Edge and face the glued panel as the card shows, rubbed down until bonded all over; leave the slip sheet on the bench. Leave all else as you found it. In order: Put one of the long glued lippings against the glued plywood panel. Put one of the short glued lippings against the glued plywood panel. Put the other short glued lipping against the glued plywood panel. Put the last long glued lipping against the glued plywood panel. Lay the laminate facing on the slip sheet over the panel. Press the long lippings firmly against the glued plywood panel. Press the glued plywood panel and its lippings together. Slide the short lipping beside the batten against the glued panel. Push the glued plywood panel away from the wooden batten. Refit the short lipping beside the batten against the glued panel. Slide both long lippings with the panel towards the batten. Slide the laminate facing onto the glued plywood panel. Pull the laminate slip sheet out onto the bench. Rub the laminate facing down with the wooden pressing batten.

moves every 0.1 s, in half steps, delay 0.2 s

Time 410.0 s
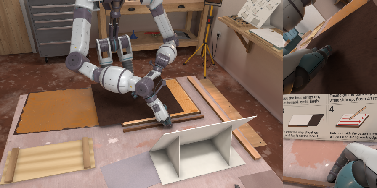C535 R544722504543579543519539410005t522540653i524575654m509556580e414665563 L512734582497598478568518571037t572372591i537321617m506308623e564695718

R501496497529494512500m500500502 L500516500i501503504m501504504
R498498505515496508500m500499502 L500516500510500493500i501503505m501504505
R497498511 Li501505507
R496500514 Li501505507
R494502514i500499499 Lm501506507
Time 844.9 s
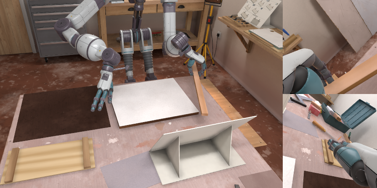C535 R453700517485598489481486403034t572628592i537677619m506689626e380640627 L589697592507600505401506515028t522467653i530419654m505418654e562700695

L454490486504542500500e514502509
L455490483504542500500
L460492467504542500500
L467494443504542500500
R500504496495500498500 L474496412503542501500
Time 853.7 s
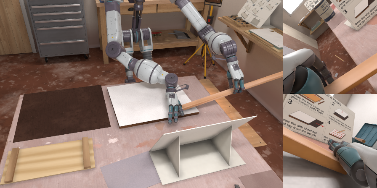C535 R562736525507589455481457412035t572628592i537677619m506689625e465678630 L651702557517599501473504596028t522467653i530419654m506419654e631668694

R590562533t504498501e626480519 L590504520t503472491
R571562528t504498501e608470508 L573504513
R549562519t504497501e591470506 L550504505
R524562510t504497501e572482512 L525504500
R508562507t503498500e559494516
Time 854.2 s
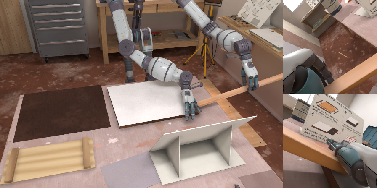C535 R582736531506589455482457412035t574628591i537677619m506689625e483673630 L671702564517599501472504596028t522467653i530419654m506419654e638663699

Rt504498500
Rt503499500
Rt503499500
R495560512t503499500 L492506498501500502500
R489560522e523504513 L486506508
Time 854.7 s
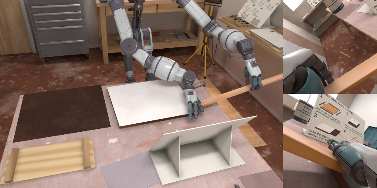C535 R584737531506589455482457412035t573628591i537677619m506689625e485672630 L673702565517598501472504596028t521467653i530419654m506419654e638663700

R482558534e507512512 L478506518
R469558539 L467506522
R443558526 L440504507
R418558503 L414502483
R396560483e432518500 L394506466
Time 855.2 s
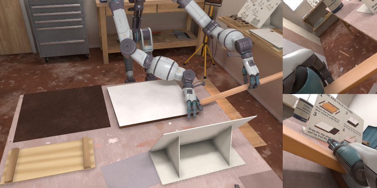C535 R580737536505590456482458411035t575628590i537677619m507689625e476674629 L669702570517599501471504596028t521467653i529419654m506419654e639665706

R386560470t501499502e426510497 L384508457
R383560467t500499502e427508498 L379508456
R385560466t499500502e428506502 L382508457t507472492
R386560468t497500501e431506503 L383508458
R384560469t496501501e432504504 L383508458
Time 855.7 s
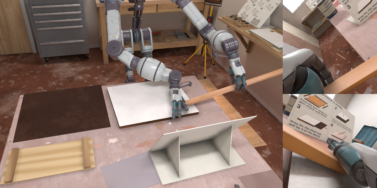C535 R555736531504589454482456412035t576628590i537677619m506689625e451675626 L644702563517599501472504596028t519467653i529419654m506419654e629671699

R381560468t498500502e434502508 L383506458
R380560466t496501502e437500509 L383506458t508472491
R383560467e439498510 L383506458
R383560467492502511500t497500501e442498510 L382506457
R383558467t496501501e444496514 L382506457
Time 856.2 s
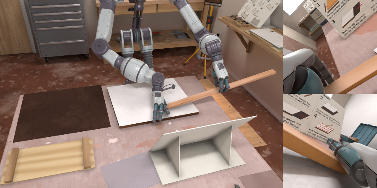C535 R524737522503589454483456412035t575628590i537677619m506689625e429672625 L613702554517599501472504596028t519468653i529419654m506419654e617676688

R383558467e447496515 L383506458
R384558469t499500501e451494515 L381504459
R382558470e452494516 L383506458
R382558470e455494517 L383506458t509472491
R384558469e459496517 L384506460
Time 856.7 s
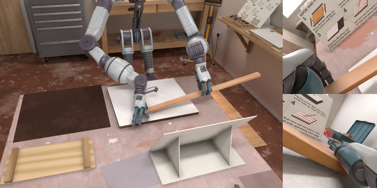C535 R499737514502589454482455412034t572629591i537677619m506689625e410665626 L588702546517599501472504596028t520468653i530419654m506419654e602678676

R389558475e464498517 L389504466
R401558485e467502520 L398504475
R426556506e474508523 L426506497
R456556528 L455504517
R494556540t499499501 L493504529
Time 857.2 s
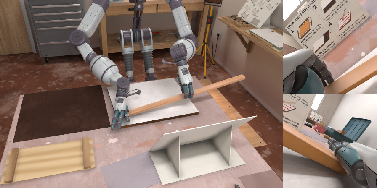C535 R472737508502589455482456412034t572629591i537677619m506689625e396659629 L562702540517599501472504596028t520468653i530419654m506419654e588678668

R529556546 L529504532
R567556546e547546511 L564502531e552506538
R595556542t502499501e569552502 L589502527e563500541
R608556537t503499501e583556499 L604504524e564498543
R610556536e590554499 L606504525e560496545
